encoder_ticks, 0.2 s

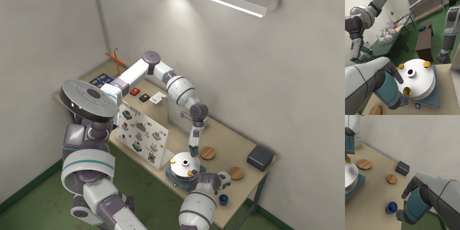R joints 94 55 -90 119 55 -53 38, 638 -116 983, 0 0 -100, 82 57 0, 22, tips 21 29 153, 22 88 155, 9 54 93. L joints 103 60 -103 116 112 -52 -57, 530 159 966, 0 1 -100, 18 98 1, 22, tips 21 -28 153, 22 -88 155, 9 -55 93. Torso joints 517. Base. Camera 388 -939 2440, 2 69 -72, 100 -7 -4
3114,2673,1029,3407,2679,1441,2486,22,21,29,153,22,88,155,9,54,93,3222,2730,880,3366,3318,1456,1400,22,21,-28,153,22,-88,155,9,-55,93,517,0,0,2048

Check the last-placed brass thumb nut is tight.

3114,2673,1029,3407,2678,1441,2486,22,21,28,153,22,87,155,9,54,93,3223,2730,882,3367,3321,1452,1401,22,21,-28,153,22,-87,155,9,-55,93,517,0,0,2048
